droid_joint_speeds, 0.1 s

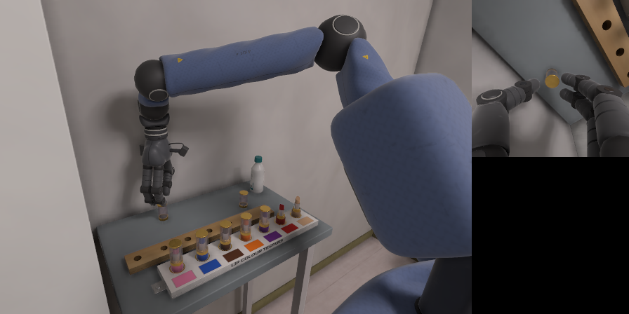R joints 136 2 -111 93 -68 45 33, 671 177 81, 0 0 -100, -84 54 0, 35, tips 0 -30 177, 15 28 178, -15 28 178. Torso joints 318. Base. Camera -24 258 469, 85 -39 -37, -41 -91 2

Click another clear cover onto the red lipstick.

[-0.08, 0.01, 0.01, 0.07, 0.04, -0.10, 0.07, 0.77, 0.000, 0.000, 0.000, 0.000, 0.000, 0.000, 0.000, 0.000, 0.000, 0.000, 0.000, 0.000, 0.00]
